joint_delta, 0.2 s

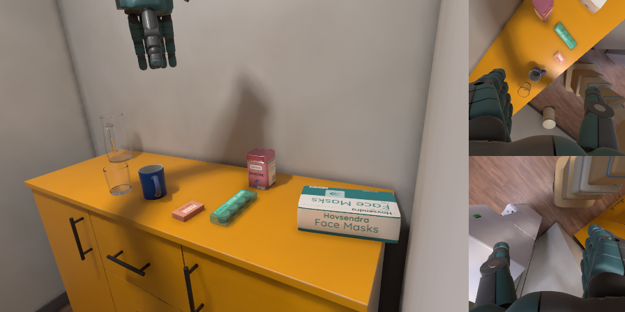R joints -19 145 141 115 -36 -48, 290 -337 248, 0 0 -100, 0 100 0, 156, tips 0 -96 181, 43 93 184, 14 93 184, -14 93 184, -43 93 184. L joints -3 121 88 -59 87 -91, 390 586 420, 1 0 -100, 3 -100 0, 156, tips 0 97 180, 43 -93 183, 14 -93 183, -14 -93 183, -43 -93 183. Torso joints 619. Camera 423 -220 396, 18 93 -32, 97 -21 -8

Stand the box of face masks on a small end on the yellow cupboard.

R500501500500501500500 L518469491473501542500
